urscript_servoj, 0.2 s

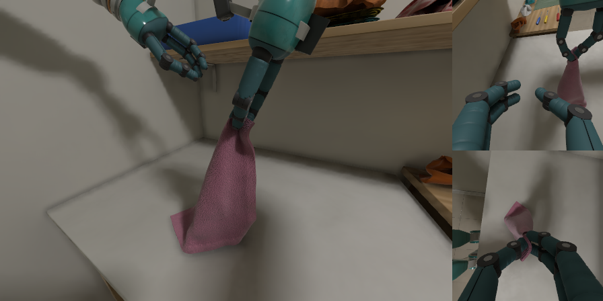R joints 113 33 -88 97 103 -55 80, 414 122 1026, 9 37 -92, 99 7 13, 0, tips 0 -7 147, 12 6 147, -12 6 148. L joints 121 95 -118 107 147 -40 6, 487 255 1100, 36 -64 -67, -92 -15 -36, 22, tips 0 20 146, 12 -19 146, -12 -19 147. Torso joints 484. Base. Head 26 24. Camera 191 40 1074, 82 40 -41, 43 -90 0
servoj([1.9661, 0.5733, -1.5331, 1.6922, 1.8057, -0.9594, 1.3998]) # right
rq_move(255) # right
set_thumb([0.000, -0.007, 0.147]) # right
set_index([0.012, 0.006, 0.147]) # right
set_middle([-0.012, 0.006, 0.148]) # right
servoj([2.1125, 1.6504, -2.0530, 1.8680, 2.5683, -0.6943, 0.1088]) # left
rq_move(211) # left
set_thumb([0.000, 0.020, 0.146]) # left
set_index([0.012, -0.019, 0.146]) # left
set_middle([-0.012, -0.019, 0.147]) # left
set_torso([0.484])
set_base([0.000, 0.000, 0.0000])
set_head([0.4498, 0.4209])

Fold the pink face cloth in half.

servoj([1.9903, 0.5889, -1.5253, 1.6796, 1.8336, -1.0244, 1.3533]) # right
rq_move(254) # right
set_thumb([0.000, 0.006, 0.141]) # right
set_index([0.012, -0.003, 0.143]) # right
set_middle([-0.012, -0.005, 0.143]) # right
set_index([0.012, -0.019, 0.147]) # left
